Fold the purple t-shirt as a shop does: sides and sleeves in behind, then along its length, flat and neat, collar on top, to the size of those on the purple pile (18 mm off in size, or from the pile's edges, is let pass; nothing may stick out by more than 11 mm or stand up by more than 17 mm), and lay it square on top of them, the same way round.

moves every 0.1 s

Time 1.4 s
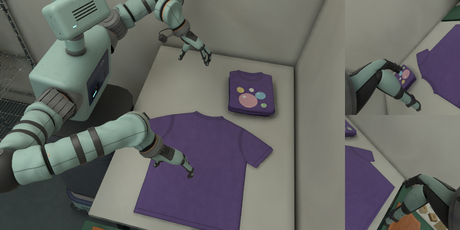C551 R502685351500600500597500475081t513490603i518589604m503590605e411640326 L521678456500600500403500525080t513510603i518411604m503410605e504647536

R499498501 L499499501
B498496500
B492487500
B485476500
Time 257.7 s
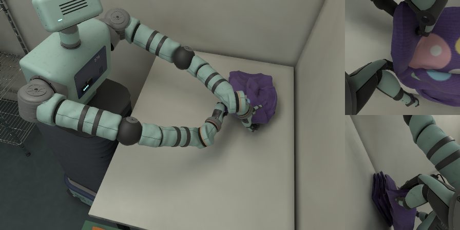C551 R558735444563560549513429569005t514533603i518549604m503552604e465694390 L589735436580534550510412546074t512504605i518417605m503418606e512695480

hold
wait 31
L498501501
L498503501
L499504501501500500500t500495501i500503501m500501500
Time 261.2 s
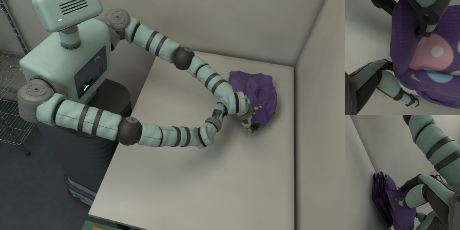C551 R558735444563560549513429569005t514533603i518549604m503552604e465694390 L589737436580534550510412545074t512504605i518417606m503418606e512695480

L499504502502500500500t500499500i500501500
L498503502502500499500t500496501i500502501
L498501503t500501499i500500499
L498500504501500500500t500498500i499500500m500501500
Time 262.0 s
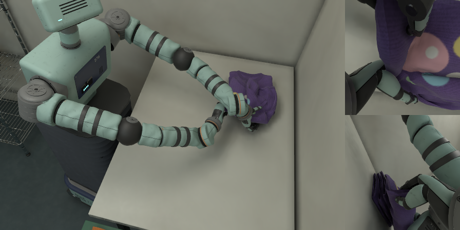C551 R558735444563560549513429569005t514533603i518549604m503552604e465694390 L590739440580532551509410542065t513499605i518421606m503420605e512697480

L498499508m500501500
L498498508501500499500t500496500i500501500m500504500
L499498508t501500500i500499500m500501500
L498498505t500501500i500501500m500499500
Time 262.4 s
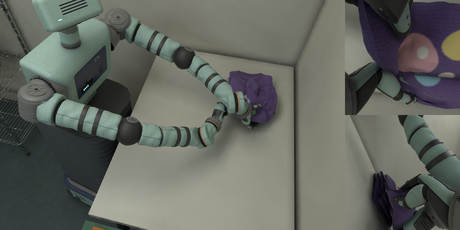C551 R558735444563560549513429569005t514533603i518549604m503552604e465694390 L590740443580531551509409540065t513498605i518419606m503422605e513698484

hold
hold
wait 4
L498497500501500500500i500499500
L498496500t500494500i500503500m500503500
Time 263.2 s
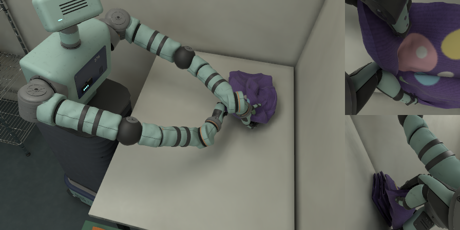C551 R558735444563560549513429569005t514533603i518549604m503552604e465694390 L590739443580530552509409540067t513500605i518420606m503421605e513698484

L498496499t500487501i500507501m500505500
L498496499t501483500i500511501m500506500
L498495499501499500500t501485499i500510500m500506500
Lt500489498i500508499m500506499
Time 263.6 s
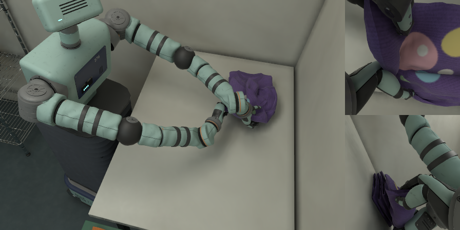C551 R558735444563560549513429569005t514533603i518549604m503552604e465694390 L590738442580530552509408539043t514485605i518430607m503427605e512697482

L497496499t500492498i500508498m500509499
L497495499i500506499m500508500
L497495499501500499500t500501500i500502499m500504500
L498496499t499507501i500498500m500500501
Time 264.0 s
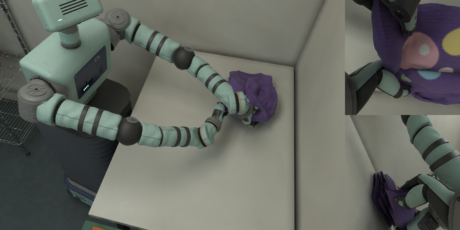C551 R558735444563560549513429569005t514533603i518549604m503552604e465694390 L590737441580529553508408538028t514478603i518438605m503435605e512696481

L498496499t499510501i500495500m500497500
L497495499t499505501i500499501m500501501
L497495499m500502500
L497496499499500500500t500497500i500503500
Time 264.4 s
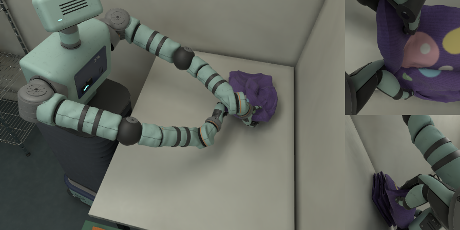C551 R558735444563560549513429569005t514533603i518549604m503552604e465694390 L590736441580529553508408538038t512485605i518435606m503435605e512696480

L497496499t500498500i500501500
L497496499t501494499i500504499m500502499
L497496498t500498500i500502500m500502500
L497497498499500501500t500496500i500505500m500505500
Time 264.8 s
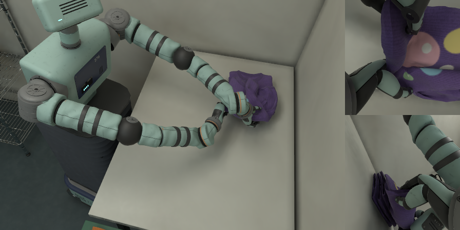C551 R558735444563560549513429569005t514533603i518549604m503552604e465694390 L590735440580529553508408539031t513481604i518438605m503437605e512695479

L497497499t500497500i500504500
L497497499499500500500t500496500i500505500m500506500
Lt500496500i500505500
L497498500499500500500i500505500m500505500
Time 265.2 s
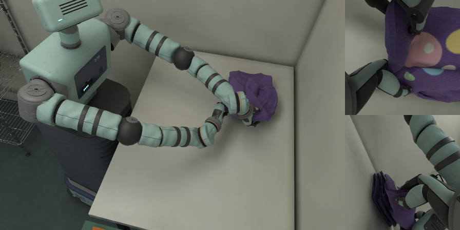C551 R558735444563560549513429569005t514533603i518549604m503552604e465694390 L589735439579531552509409540021t513477604i518443605m503443605e512695479

L497498500t500497500i500505500m500505500
Lt500496500i500505500m500505500
Li500505500m500505500
Lt500496500i500504500m500504500
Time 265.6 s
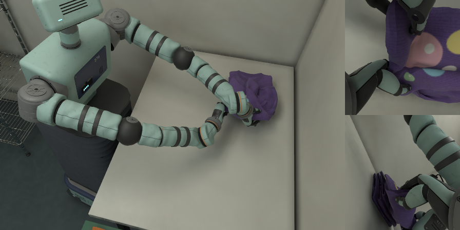C551 R558735444563560549513429569005t514533603i518549604m503552604e465694390 L589735439579531552509409541013t513474604i518448605m504448605e512695479

Li500502500m500501500
Lt500493498i500505498m500502499
Lt501487496i499509497m500504498
Lt501484494i499511496m500506498
hold
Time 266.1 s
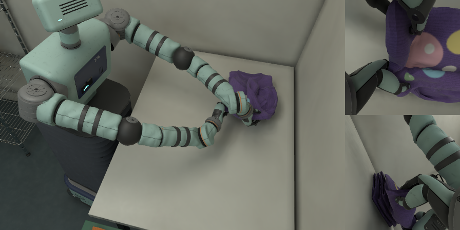C551 R558735444563560549513429569005t514533603i518549604m503552604e465694390 L589735439579531552509409541005t513470604i517452605m503451605e512695479

hold
hold
Li500511496
hold
Lm500504498
Lt501485495
hold
hold
Li499511496m501505498
Lt501485494
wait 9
Re499506501
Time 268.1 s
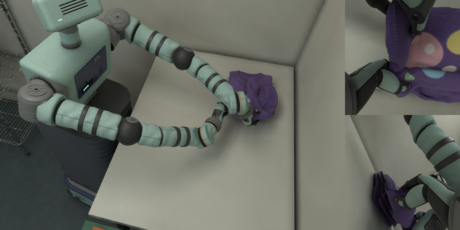C551 R558735444563560549513429569005t514533603i518549604m503552604e465694390 L589735439579531552509409541004t513469604i518452605m504453605e512695479

Re497512499
Re496515500
Re496515501
Re496514502
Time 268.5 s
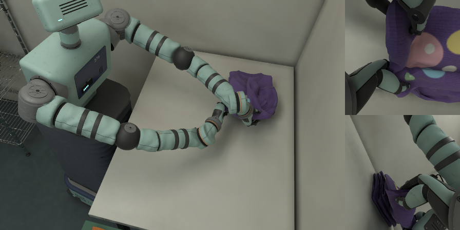C551 R558735444563560549513429569005t514533603i518549604m503552604e463699388 L589735439579531552509409541004t513469604i518452605m504453605e512695479

Re496514504
Re497513505
R497497500e498510505 L498496501499500500500
R497494501499500500500e499503502 L498494501498500500500
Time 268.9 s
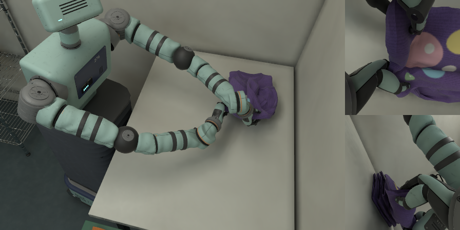C551 R558734444563560549513429569005t514533603i518549604m503552604e462704388 L589735439579532552509410542004t513469604i518452605m504453605e512695479

R497492501e501498500 L498491502497500500500
R498490501498500500500e502495498 L498490502496500500500
R498490502 L498490502496500501500
R498490502498500500500 L498489502496500501500
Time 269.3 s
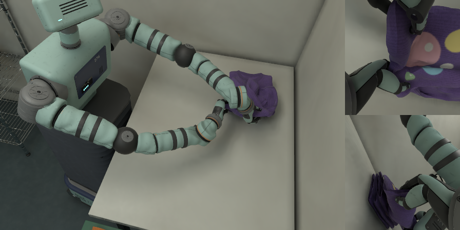C551 R558731445563561548513431571005t514533603i518549604m503552604e462703386 L589731439579535550510412547004t513469604i518452605m504453605e513695483

R497488502 L498488503496500500500
R497487502498499500500 L498488503495500500500
R498487502498499500500 L498487503495499501500
R498487502498500501500 L498485503494499501500
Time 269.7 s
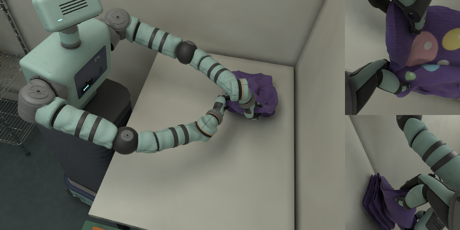C551 R558727446562563546513433573005t514533603i518549604m503552604e462700384 L589727440578540548510416553004t513469604i518452606m504453605e515694487

R498486502498500501500 L498485502494500501500
R498485503497500500500 L499484503494500501500
R498484503497500500500 L498484503494500501500
R497483503497500501500 L498483504493500501500
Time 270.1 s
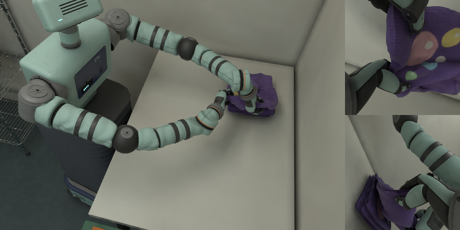C551 R558721447562565544514436576005t514533603i518549604m503552604e463694382 L589721441578546543512422561004t513469604i518452606m504453605e517693491

R497482504496500501500 L499482504493500501500e504493509
R498482505496500501500 L499481505493499501500e504492509
R498481505496500500500 L498481505493500501500i499512495
R498480505495499500500 L499480505492500501500
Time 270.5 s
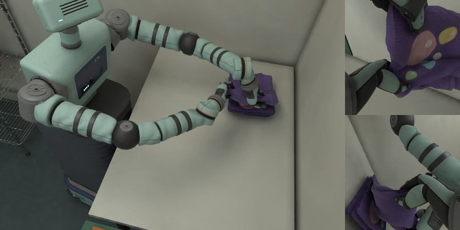C551 R558714449561568539514441580005t514533603i518549604m503552604e465686381 L590714443577551538513429569004t513469604i518452606m504453605e518690497

R498480505495499501500 L499480505492500501500
R498480505496500501500 L498480505492500502500
R497479504496500501500 L498479506493500502500
R497479504495500501500 L498479505493500501500
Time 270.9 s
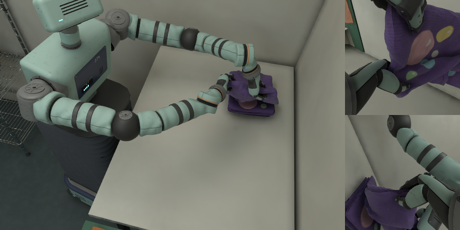C551 R558706451560572535515447584005t514533603i518549604m503552604e466676382 L590706445575558532515438577004t513469604i518452606m504453605e519688501

R498480505495500501500 L499480505492500501500
R498480505495500501500 L498480505492500501500
R497480504495500501500 L498480505493500501500
R497480504496500500500 L498481504493500501500
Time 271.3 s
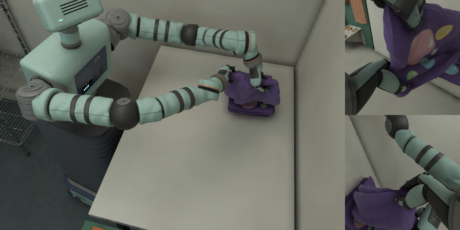C551 R558698453559575529516454587005t514533603i518549604m503552604e466666385 L590698447574562525516448584004t513469604i518452606m504452605e520686505

R497481503497500500500 L498481504494500501500
R497482503496500501500 L498481504494500501500
R497482503496500501500 L498482503494500501500
R497483503497500500500 L498483503494500501500
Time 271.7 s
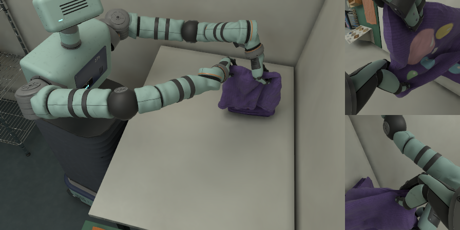C551 R558691454558577525516459590005t514533603i518549604m503552604e466658388 L590691449573565519516456588004t513469604i518452606m504452605e520684507

R497483503497500500500 L498483503494500501500
R497484503497500501500 L498483503495500501500
R497484502497500500500 L498484503495500501500
R497485502497500500500 L498485502495500501500
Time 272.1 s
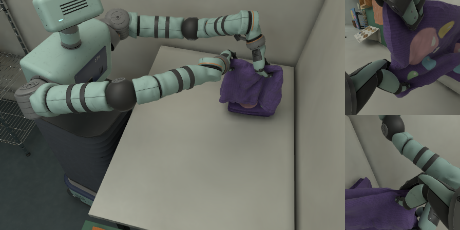C551 R557684456558579522516463591005t514533603i518549604m503552604e465653392 L590684450572568513517464592004t513469604i518452606m504452605e520681509

R497485502497500500500 L497485502495500501500
R497486502497500501500 L497486502496500501500
R497488501 L498487502496500501500
R497488501498500500500 L498488502496500500500
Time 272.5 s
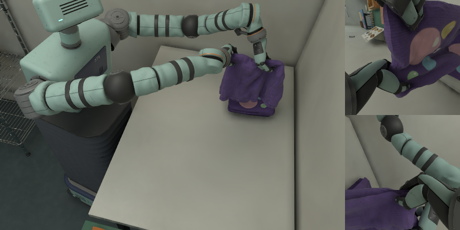C551 R557679456557580519516466593005t514533603i518549604m503552604e464649395 L589679451571570509518470594004t513469604i518452606m504452605e520679510

R497489501498500500500 L498489501497500500500
R497489501498500500500 L498490501497500501500
R497491500498501500500 L498491501
R497495500 L498494500499500500500
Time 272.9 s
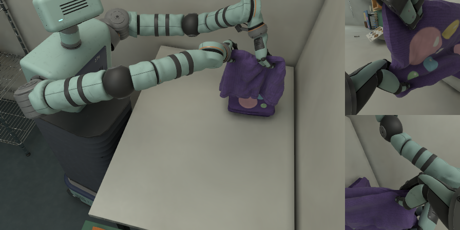C551 R557676457557581516517469594005t514533603i518549604m503552604e463646397 L589676451570571506518474595004t513469604i518452606m504452605e521678510

hold
hold
hold
hold
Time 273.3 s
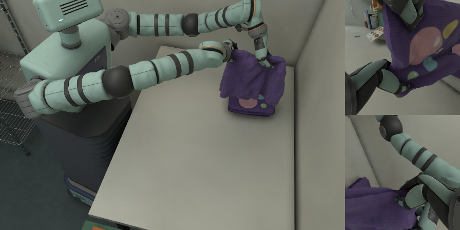C551 R557676457557581516517469594005t514533603i518549604m503552604e463646398 L589676451571571506518474595004t513469604i518452606m504452605e521678510

L497498500
hold
L498498500
hold
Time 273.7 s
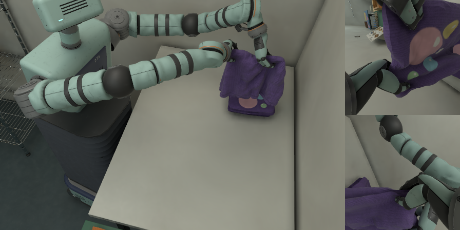C551 R557676457557581516517469594005t514533603i518549604m503552604e463646398 L589676451571571506518474595004t513469604i518452606m504452605e521678510

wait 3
L498498499
L498498498
hold
hold
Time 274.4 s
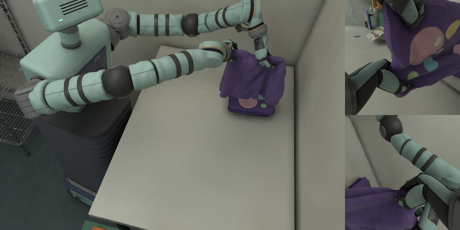C551 R557676457557581516517469594005t514533603i518549604m503552604e463646398 L589676451571571506518474595004t513469604i518452606m504452605e521678510

hold
hold
hold
hold
hold
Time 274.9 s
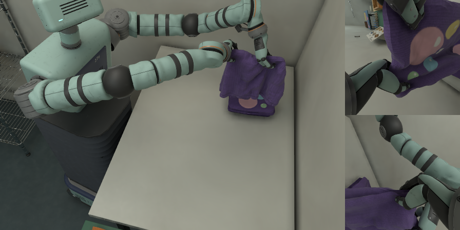C551 R557676457557581516517469594005t514533603i518549604m503552604e463646398 L589676451571571506518474595004t513469604i518452606m504452605e521678510

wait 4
R497499500 L499497500500499501500
R496499500 L500497499
R495499500 L500497499500500502500
R495499499 L500496499500499502500
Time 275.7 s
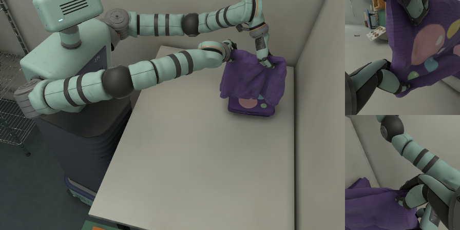C551 R556676457557581516517469594005t514533603i518549604m503552604e463645397 L590676451569572507518474595004t513469604i518452606m504452605e521676509

R495500499 L499496499500499502500
L499497499
R497499500 L499497499501500501500
L499497500
